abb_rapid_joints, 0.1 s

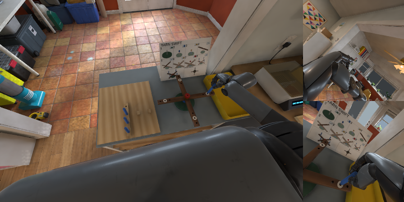R joints -26 58 3 107 34 -40 35, 445 -529 178, 6 0 -100, 95 -29 6, 8, tips 17 34 123, 25 58 125, 6 59 124, -14 43 56. L joints -14 61 69 133 -138 64 -71, 437 460 773, 99 -13 1, -13 -96 -24, 96, tips 17 13 122, 29 -106 123, 6 -107 125, -18 -107 121. Torso joints 841. Base. Head -13 62. Camera 113 -15 777, 46 -11 -88, -23 -97 0
T_ROB_R: MoveAbsJ [-26.4,57.8,2.6,107.2,34.3,-40.0,34.8], vmax, fine, tool0;
T_ROB_R: g_MoveTo 8.5;
T_ROB_R: Set_thumb [16.8,33.9,123.2];
T_ROB_R: Set_index [24.5,58.3,124.5];
T_ROB_R: Set_middle [5.6,59.4,124.4];
T_ROB_R: Set_ring [-13.6,43.0,55.8];
T_ROB_L: MoveAbsJ [-14.2,61.0,68.9,133.3,-137.9,64.2,-70.9], vmax, fine, tool0;
T_ROB_L: g_MoveTo 96.0;
T_ROB_L: Set_thumb [16.9,12.6,122.0];
T_ROB_L: Set_index [29.1,-106.0,123.5];
T_ROB_L: Set_middle [5.6,-106.9,124.6];
T_ROB_L: Set_ring [-18.0,-107.0,121.0];
Set_torso [840.5];
Set_base [0.0,0.0,0.0];
Set_head [-13.4,61.6];

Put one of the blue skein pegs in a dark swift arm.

T_ROB_R: MoveAbsJ [-26.2,57.3,2.1,106.6,33.8,-39.5,34.6], vmax, fine, tool0;
T_ROB_R: g_MoveTo 0.0;
T_ROB_R: Set_thumb [19.5,52.5,116.9];
T_ROB_R: Set_index [23.5,47.5,120.4];
T_ROB_R: Set_middle [5.6,49.7,120.0];
T_ROB_R: Set_ring [-13.6,43.0,55.7];
